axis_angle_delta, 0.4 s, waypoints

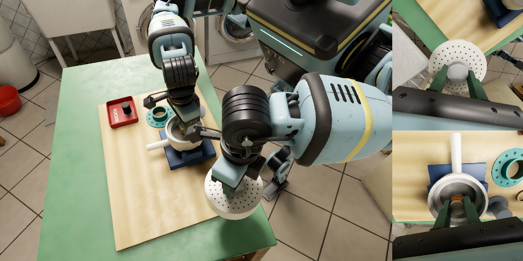R 539 12 947, 1 0 -100, -9 -100 0, 27. L 568 265 1047, 0 0 -100, -93 -36 0, 42. Base. Camera 752 424 1536, -32 -52 -80, -83 56 -4

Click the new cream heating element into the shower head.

right position: 0.0 0.0 -1.6; rotation: -0.23 0.94 0.24 0.1; gripper: 2.0
left position: 0.0 0.0 0.0; gripper: 3.2
base: 0.0 0.0 0.0
